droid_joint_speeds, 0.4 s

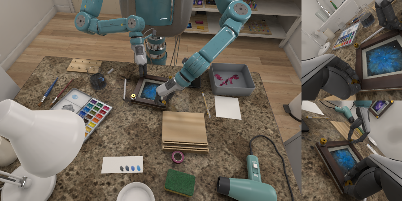R joints 47 22 -69 117 12 -89 61, 433 -23 46, 0 0 -100, 97 23 0, 7, tips 13 36 124, 25 56 125, 6 58 126. L joints 76 25 -81 62 95 -49 -39, 602 98 47, -1 1 -100, -40 92 1, 7, tips 18 -36 124, 24 -58 125, 6 -58 124. Torso joints 269. Base. Camera 1072 98 672, -60 -8 -80, -12 99 0

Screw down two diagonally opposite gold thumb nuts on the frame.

[-0.09, -0.32, 0.02, -0.17, -0.37, -0.60, 0.61, 1.00, 0.000, 0.000, 0.000, 0.000, 0.000, 0.000, 0.000, 0.000, 0.000, 0.05, -0.41, 0.23, -0.89, 0.39, -0.70, -1.39, 1.00, 0.000, 0.000, 0.000, 0.000, 0.000, 0.000, 0.000, 0.000, 0.000, -0.001, 0.000, 0.000, 0.000]
